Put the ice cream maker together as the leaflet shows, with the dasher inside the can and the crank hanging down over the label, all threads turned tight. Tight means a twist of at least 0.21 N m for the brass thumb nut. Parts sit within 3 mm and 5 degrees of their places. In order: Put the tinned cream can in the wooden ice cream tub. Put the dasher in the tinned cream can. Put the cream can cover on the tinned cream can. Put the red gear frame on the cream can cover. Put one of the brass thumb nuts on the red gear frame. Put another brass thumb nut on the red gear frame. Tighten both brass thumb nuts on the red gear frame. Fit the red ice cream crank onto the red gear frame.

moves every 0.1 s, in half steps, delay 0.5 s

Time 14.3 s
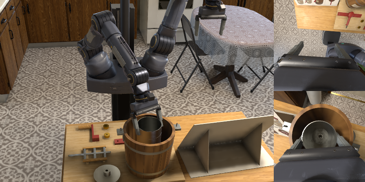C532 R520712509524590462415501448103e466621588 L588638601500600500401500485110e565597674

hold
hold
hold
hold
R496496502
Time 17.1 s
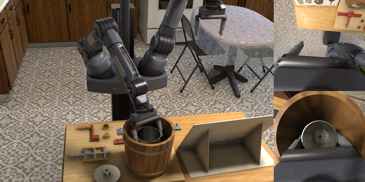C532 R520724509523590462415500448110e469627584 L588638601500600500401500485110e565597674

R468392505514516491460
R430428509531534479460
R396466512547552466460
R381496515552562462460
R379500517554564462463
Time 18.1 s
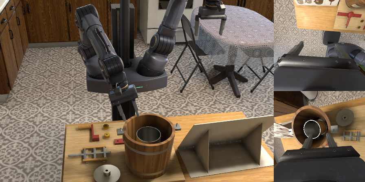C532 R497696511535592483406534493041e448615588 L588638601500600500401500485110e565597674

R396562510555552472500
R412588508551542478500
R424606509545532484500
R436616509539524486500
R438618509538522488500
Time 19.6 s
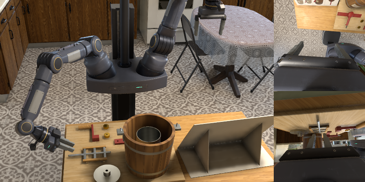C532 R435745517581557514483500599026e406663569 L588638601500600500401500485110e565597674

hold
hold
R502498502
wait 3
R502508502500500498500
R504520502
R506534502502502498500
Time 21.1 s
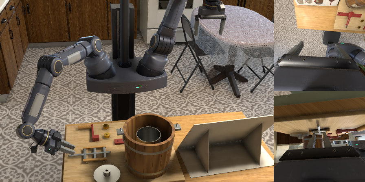C532 R436750517581557513484500599026e406668569 L588638601500600500401500485110e565597674

hold
hold
R500496502
R500482502
R500462502496498500500
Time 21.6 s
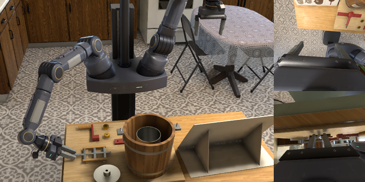C532 R436756517582556513484499599012e406675568 L588638601500600500401500485110e565597674

R500436502482488501500
R500414502466474499500
R500404502448460498500
R498408502436450499500e505424516
R498412502432446499500
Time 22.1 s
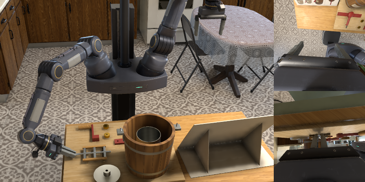C532 R436754517582556513484500599008e406673568 L588638601500600500401500485110e565597674

R498410500430446499500
R500410500432446499500
R502408500432446499500
R508406500432444499500
R514402499432442499500
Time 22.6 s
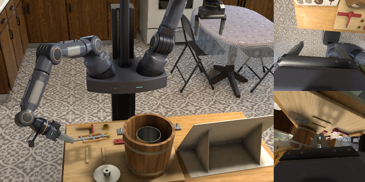C532 R435732517577562513455539580008e406654572 L588638601500600500401500485110e565597674

R526394499436440501500
R534390499438440503500
R542384498438438505500
R548382498440436504500
R560382498440436504500
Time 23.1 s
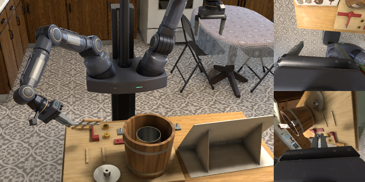C532 R436708516571570509430570512008e405635580 L588638601500600500401500485110e565597674

R570390495442438504500
R586410494448444504500
R606426492452448504500
R622454491464460501500
R630478491474472501500
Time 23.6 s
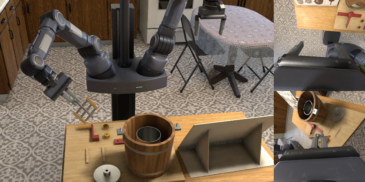C532 R447678515564577506444552436008e409622589 L588638601500600500401500485110e565597674

R632498493482480501500
R630506493486484501500
R630510493488486500500
R630512493488488502500
R614514493490490500500
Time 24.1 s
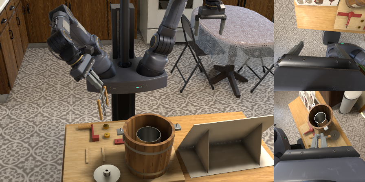C532 R473660513559580501481516403008e420617589 L588638601500600500401500485110e565597674

R594520496492490500500
R556536498
R522550499498498500500
R502544502
R496528504
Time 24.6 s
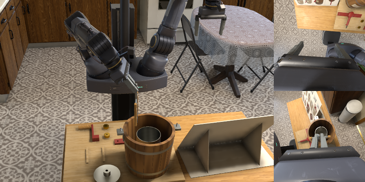C532 R511663510558582500496503400008e442623580 L588638601500600500401500485110e565597674

R496520504
R496514502
R498508502
R498504502
R498500502
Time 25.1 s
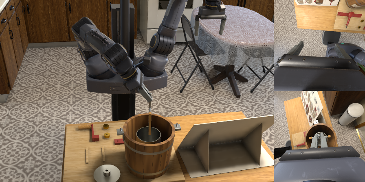C532 R519673510558582500499501400008e446626578 L588638601500600500401500485110e565597674

hold
hold
hold
hold
R496498502
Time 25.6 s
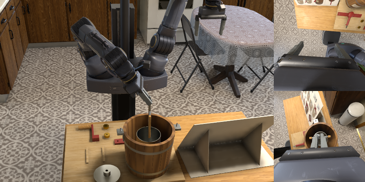C532 R519676510558582500498501400008e445627578 L588638601500600500401500485110e565597674

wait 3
R498510504
R498526506498500500500
R496544506498496500500
R496560504500490500500
R498576502500486500500
R500582502500484500500
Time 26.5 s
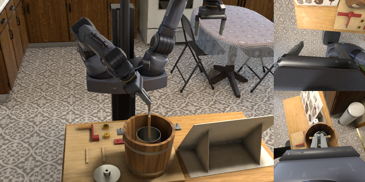C532 R519676510558582500498501400008e445627578 L588638601500600500401500485110e565597674

R498576502500484500500
R498570502500486500500
R498554502500490500500
R498534502
R498526502
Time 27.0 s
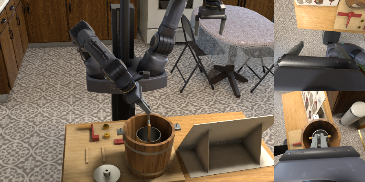C532 R519692510557582503506500400008e444633573 L588638601500600500401500485110e565597674

R498524504
R498522502
R498518502
R498510502
R498502502
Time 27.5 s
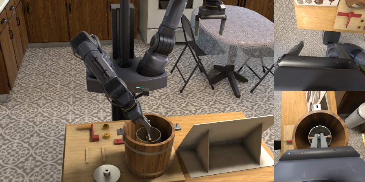C532 R519706510557582509515500401008e445640570 L588638601500600500401500485110e565597674

hold
hold
R498498502
R498498502500500500532
hold
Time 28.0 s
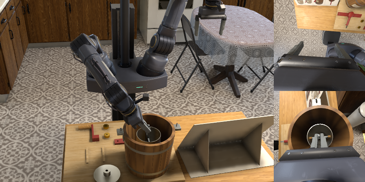C532 R519712510557582509515500401008e445642569 L588638601500600500401500485110e565597674

hold
hold
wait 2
R498496502
R498482502
R498466502
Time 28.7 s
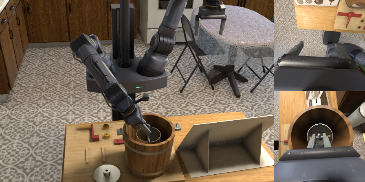C532 R519712510557582509515500401031e444642569 L588638601500600500401500485110e565597674

R496442502
R488428498500502500515
R457438482500512502500
R421462467500522504500
R392480454500528506500
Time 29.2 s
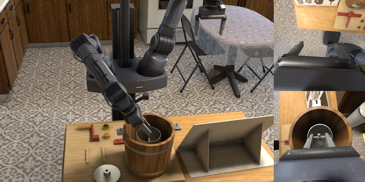C532 R519709510557582509515500401040e444642569 L588638601500600500401500485110e565597674

R380490449500532506500
R378494447502532506500
R378498447502534506500
R384518449500536508500
R402548458500536508500
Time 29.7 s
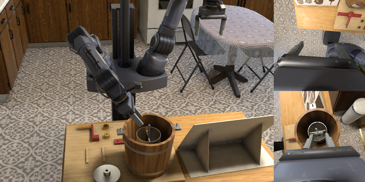C532 R504696503555583501501500400054e438634573 L588638601500600500401500485110e565597674

R439584474502532506500
R478614491502524506500
R504626502500520504500
R516626507498516504500e519534481
R518616509500514504500
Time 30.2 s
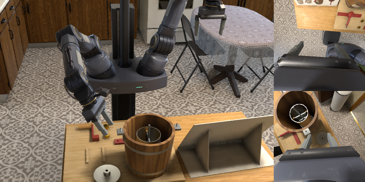C532 R476698491549586487473501404055e429634573 L588638601500600500401500485110e565597674

R518602509500512504500
R510572506500510502500
R506544504
R502520502498504500500
R500506504
